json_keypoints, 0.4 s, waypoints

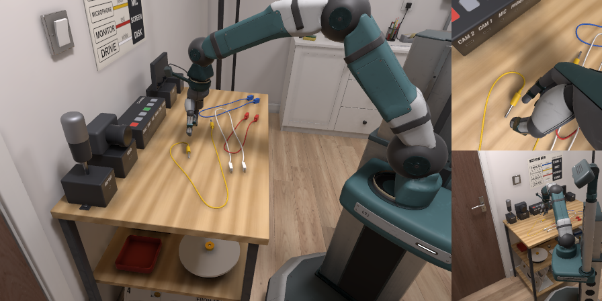R 279 -538 82, 45 35 -82, -55 -62 -56, 17, tips 15 25 124, 15 70 126, 6 44 74. Base. Camera 750 77 525, -60 -58 -55, -72 69 5
{"arm": {"points": [225.0, -579.9, 180.4, 289.3, -527.0, 92.1, 269.1, -549.9, 71.3], "thumb": [14.9, 24.7, 124.2], "index": [15.1, 69.6, 125.8], "middle": [6.4, 43.6, 74.0]}, "base": [0.0, 0.0, 0.000]}

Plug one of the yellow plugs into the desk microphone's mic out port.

{"arm": {"points": [248.6, -569.7, 186.3, 277.5, -512.5, 83.1, 272.5, -546.4, 69.5], "thumb": [15.6, 24.1, 124.7], "index": [15.0, 69.3, 125.8], "middle": [6.4, 43.8, 74.2]}, "base": [0.2, 0.0, 0.000]}
